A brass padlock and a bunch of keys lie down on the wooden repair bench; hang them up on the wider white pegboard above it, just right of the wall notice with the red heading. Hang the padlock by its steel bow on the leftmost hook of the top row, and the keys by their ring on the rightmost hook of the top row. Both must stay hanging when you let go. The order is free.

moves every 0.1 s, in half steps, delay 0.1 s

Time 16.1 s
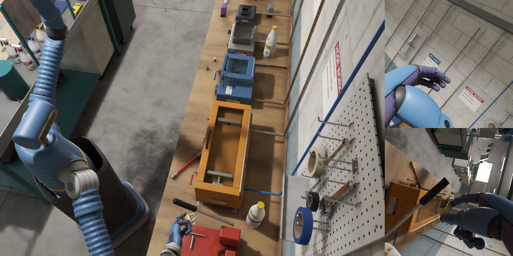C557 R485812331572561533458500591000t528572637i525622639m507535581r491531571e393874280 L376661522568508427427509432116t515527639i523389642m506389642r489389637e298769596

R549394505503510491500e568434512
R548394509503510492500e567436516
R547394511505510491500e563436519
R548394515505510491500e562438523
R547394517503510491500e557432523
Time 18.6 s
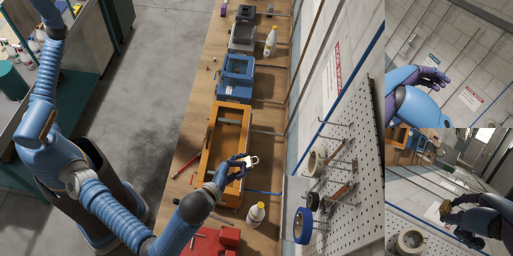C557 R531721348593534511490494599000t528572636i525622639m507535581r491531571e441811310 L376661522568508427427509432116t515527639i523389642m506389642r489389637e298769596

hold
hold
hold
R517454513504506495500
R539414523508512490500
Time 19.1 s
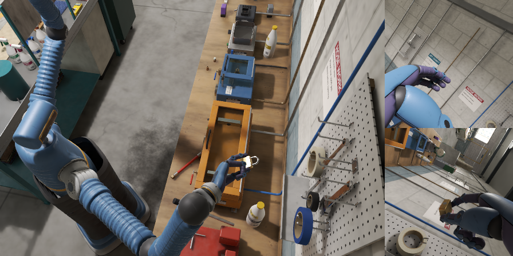C557 R531721347593534511491494599000t528572636i525622639m507535581r491531571e441812310 L376661522568508427427509432116t515527639i523389642m506389642r489389637e298769596

R544394536509514488500
R540394536509516488500e520428561
R536390535509518486500e517428564
R536392530509518486500e513428564
R536392528510520484500e506426564
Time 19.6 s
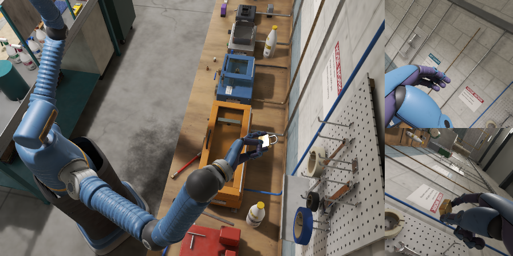C557 R544694355597525500503486599000t529572636i525622639m507535581r491531571e446789328 L376661523568508427427509432116t515527639i523389642m506389642r489389637e298769596

R537396526510520484500e501430562
R533416521507516486500e501444556
R527438514507512488500
R515468506
R504486500
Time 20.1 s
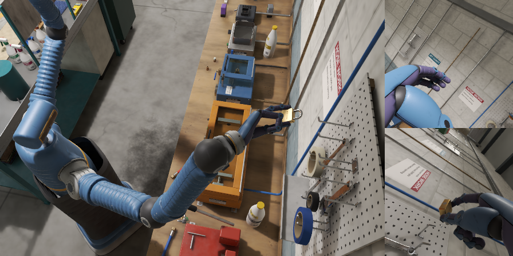C557 R553674360598515489514479597000t529572636i525622639m507535581r491531571e446775339 L376661522568508427427509432116t515527639i523389642m506389642r489389637e298769596

hold
R494494500
hold
hold
hold
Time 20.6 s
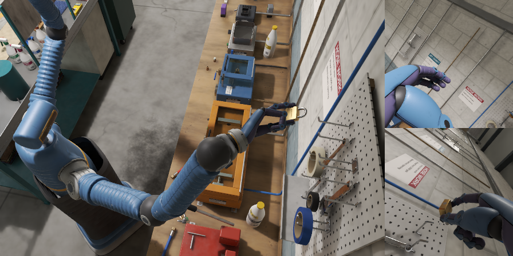C557 R555673359598514488515478596000t529572636i525622639m507535581r491531571e446774340 L376661522568508427427509432116t515527639i523389642m506389642r489389637e298769596

R492492504
hold
hold
hold
R513500494500502494500
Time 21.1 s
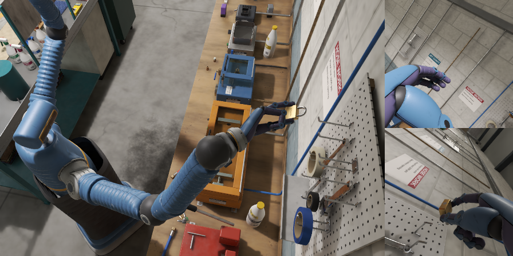C557 R554673360598514488515478596000t529572636i525622639m507535581r491531571e446774340 L376661522568508427427509432116t515527639i523389642m506389642r489389637e298769596

R529504491500504489500
R538508489500504489500
R536508488500502489500
R527514491499502491500
R515518495
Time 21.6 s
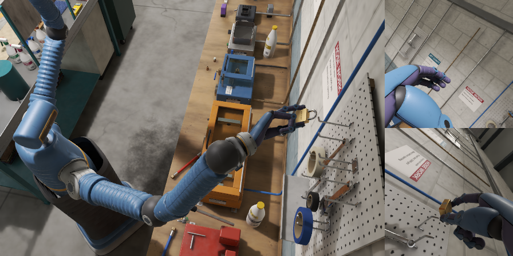C557 R563675357599506486515478596000t529572636i525622639m507535581r491531571e448778339 L376661522568508427427509432116t515527639i523389642m506389642r489389637e298769596

R505520498500500496500
R500518500498500493500
R501516498498502493500
R500512500498502493500
R503512499499502491500
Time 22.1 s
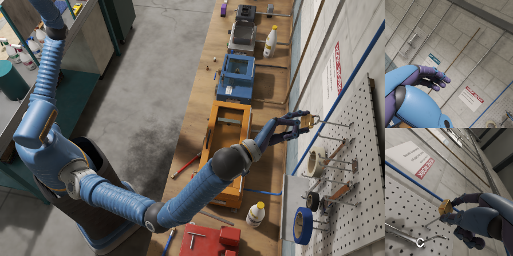C557 R565680356599502485515478596000t528573636i525622639m507535581r491531571e449784336 L376661522568508427427509432116t515527639i523389642m506389642r489389637e298769596

R503510499499502491500e510528491
R503506499497502490500e510526495
R504504501496502492500
R501500503499502491500
R501500503499502491500
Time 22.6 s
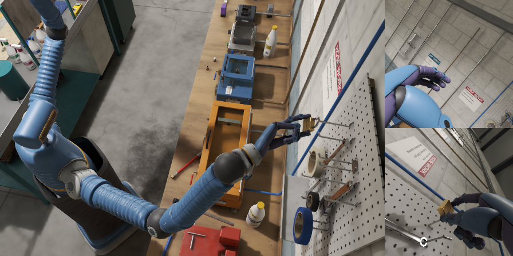C557 R567683356598493483515479597000t529573636i524622639m507535581r491531571e450792332 L376661522568508427427509432116t515527639i523389642m506389642r489389637e298769596

R502500501497504490500
R502500501497504490500
R504502501499502491500
R504502500499502491500
R504502500497504490500
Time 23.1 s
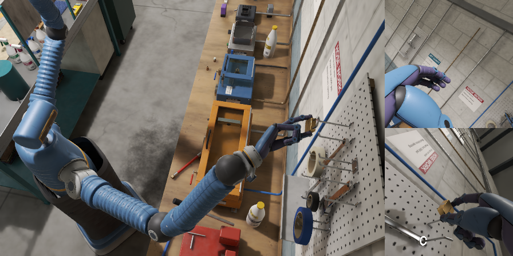C557 R568684356597484482515479597000t529573636i524622639m507535581r491531571e451797329 L376661522568508427427509432116t515527639i523389642m506389642r489389637e298769596

R504500500498504489500
R504500500498502489500
R504500500498502489500
R504500500497504490500
R504500501499504491500
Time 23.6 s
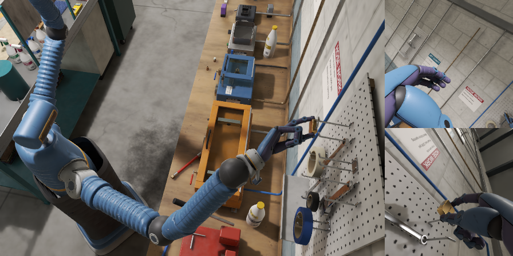C557 R570685355595474480515480597000t529573636i524622639m507535581r491531571e451801327 L376661522568508427427509432116t515527639i523389642m506389642r489389637e298769596

hold
hold
R497494501
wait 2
R481494506500502504500
R466496511501502509500
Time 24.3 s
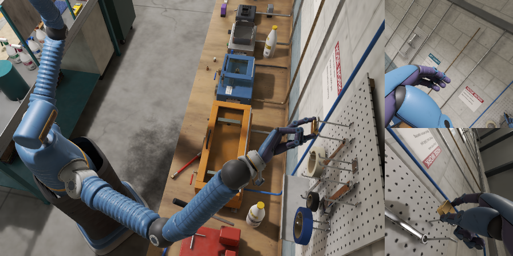C557 R571686355593471479515480597000t529573636i524622639m507535581r491531571e451802327 L376661522568508427427509432116t515527639i523389642m506389642r489389637e298769596

R458492515501502520500
R457490512503502531500
R457484512506502536500
R462484510507502539500
R469486508507502539500
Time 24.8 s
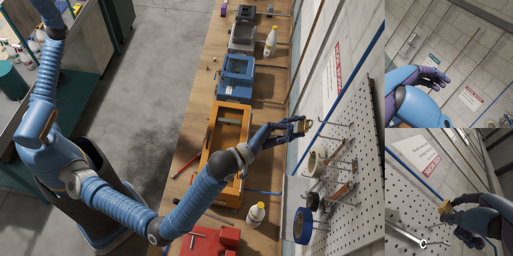C557 R563687358597491478521482596000t529573636i525622639m507535581r491531571e449796327 L376661522568508427427509432116t515527639i523389642m506389642r489389637e298769596

R476486508505502538500
R480486508505502538500
R483486506505504538500
R485486505505504534500
R485486505504502525500
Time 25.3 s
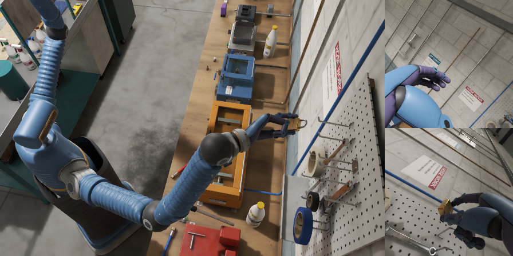C557 R558686360594526476528486595000t529573636i525622639m507535581r491531571e447779338 L376661522568508427427509432116t515527639i523389642m506389642r489389637e298769596

R489490502503502514500
hold
hold
hold
hold
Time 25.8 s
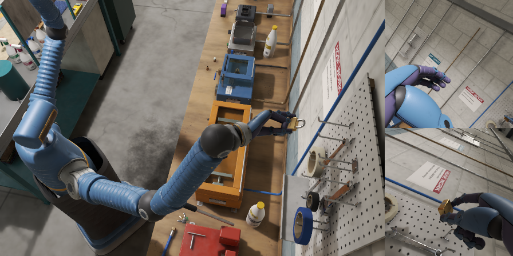C557 R556686360589538475531488594000t529573636i525622639m507535581r491531571e445771343 L376661522568508427427509432116t515527639i523389642m506389642r489389637e298769596

hold
L493496502
R493482502e486480486 L491486501e496490500
R492466499e467452469 L492470499e487470500
R489448496e459430466 L491452497e485454499
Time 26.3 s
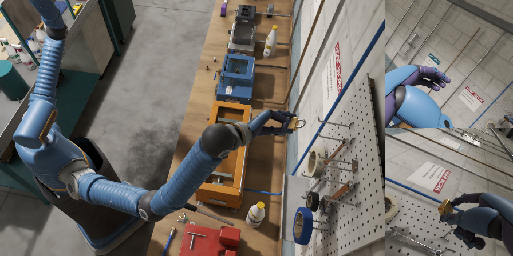C557 R557684361589537475531488594000t529573636i525622639m507535581r491531571e441766340 L376660522568508427427509432116t515527639i523389642m506389642r489389637e296766596

R491442497e462424475 L491446497e491448497
R496446500e469428486 L496448500e494452498
R499456504500498500500e477440487 L500458504e497460501
R500466504e480448484 L502466505e497464503
R499474502e483460477 L500476504e495472509
